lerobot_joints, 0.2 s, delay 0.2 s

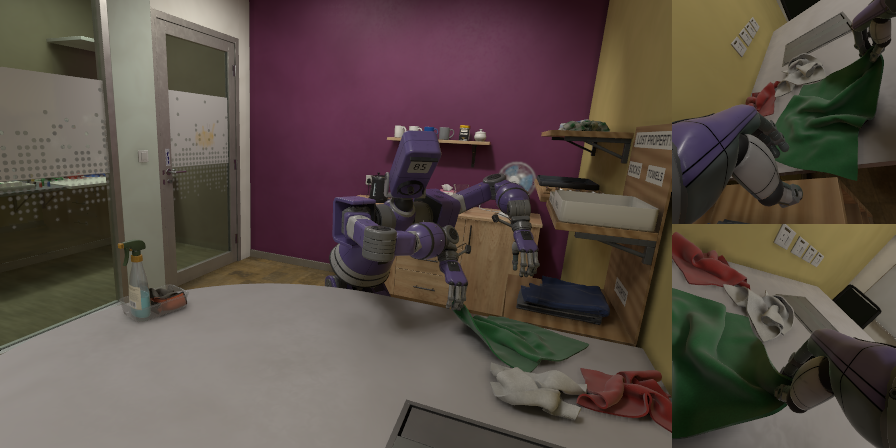R joints 128 25 -94 126 55 -111 121, 475 -51 101, 8 -4 -100, 90 -44 9, 0, tips 16 45 122, 20 57 126, 4 54 124, -12 51 122. L joints 23 112 16 126 101 -43 14, 466 252 172, 0 0 -100, -87 50 0, 47, tips 15 -16 125, 21 -78 126, 4 -78 126, -12 -79 121. Torso joints 278. Base. Camera 1298 -984 617, -84 50 -22, 50 87 4
{"right_j1.pos": 127.8, "right_j2.pos": 25.2, "right_j3.pos": -94.0, "right_j4.pos": 126.3, "right_j5.pos": 55.0, "right_j6.pos": -110.9, "right_j7.pos": 121.4, "right_grip.pos": 0, "right_thumb_x.pos": 16.3, "right_thumb_y.pos": 44.7, "right_thumb_z.pos": 122.1, "right_index_x.pos": 20.0, "right_index_y.pos": 57.1, "right_index_z.pos": 125.5, "right_middle_x.pos": 4.3, "right_middle_y.pos": 53.7, "right_middle_z.pos": 124.4, "right_ring_x.pos": -12.2, "right_ring_y.pos": 50.5, "right_ring_z.pos": 121.5, "left_j1.pos": 22.6, "left_j2.pos": 112.4, "left_j3.pos": 16.3, "left_j4.pos": 125.8, "left_j5.pos": 100.8, "left_j6.pos": -43.0, "left_j7.pos": 14.0, "left_grip.pos": 49, "left_thumb_x.pos": 15.2, "left_thumb_y.pos": -16.1, "left_thumb_z.pos": 124.6, "left_index_x.pos": 20.9, "left_index_y.pos": -78.0, "left_index_z.pos": 125.7, "left_middle_x.pos": 4.0, "left_middle_y.pos": -77.6, "left_middle_z.pos": 125.5, "left_ring_x.pos": -12.3, "left_ring_y.pos": -78.6, "left_ring_z.pos": 121.3, "t1.pos": 278.1, "forward.pos": 0.0, "left.pos": 0.0, "turn_left.pos": 0.0}

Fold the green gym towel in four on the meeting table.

{"right_j1.pos": 127.8, "right_j2.pos": 25.3, "right_j3.pos": -93.9, "right_j4.pos": 126.4, "right_j5.pos": 55.1, "right_j6.pos": -110.9, "right_j7.pos": 121.3, "right_grip.pos": 0, "right_thumb_x.pos": 20.9, "right_thumb_y.pos": 76.6, "right_thumb_z.pos": 103.0, "right_index_x.pos": 19.7, "right_index_y.pos": 33.1, "right_index_z.pos": 114.4, "right_middle_x.pos": 4.7, "right_middle_y.pos": 44.4, "right_middle_z.pos": 119.4, "right_ring_x.pos": -12.2, "right_ring_y.pos": 50.6, "right_ring_z.pos": 121.4, "left_j1.pos": 22.7, "left_j2.pos": 112.5, "left_j3.pos": 16.3, "left_j4.pos": 126.1, "left_j5.pos": 100.6, "left_j6.pos": -43.0, "left_j7.pos": 14.4, "left_grip.pos": 48, "left_thumb_x.pos": 15.4, "left_thumb_y.pos": -16.1, "left_thumb_z.pos": 124.7, "left_index_x.pos": 20.9, "left_index_y.pos": -77.4, "left_index_z.pos": 125.2, "left_middle_x.pos": 4.0, "left_middle_y.pos": -77.6, "left_middle_z.pos": 125.0, "left_ring_x.pos": -12.3, "left_ring_y.pos": -78.9, "left_ring_z.pos": 121.3, "t1.pos": 278.1, "forward.pos": -2.0, "left.pos": -1.0, "turn_left.pos": -0.7}
